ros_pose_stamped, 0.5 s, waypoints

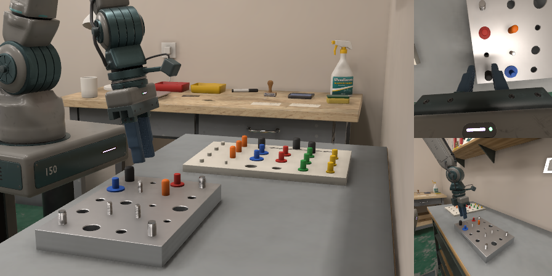R 422 -98 80, 17 2 -98, 15 -99 0, 31. Camera 941 -878 315, -44 87 -22, 89 45 0
pose: {position: {x: 0.4218, y: -0.0979, z: 0.0802}, orientation: {x: -0.993, y: -0.074, z: -0.088, w: 0.005}}
gripper: {position: 0.0313}

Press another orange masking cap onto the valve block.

pose: {position: {x: 0.4598, y: 0.0892, z: 0.0799}, orientation: {x: -0.993, y: -0.074, z: -0.088, w: 0.006}}
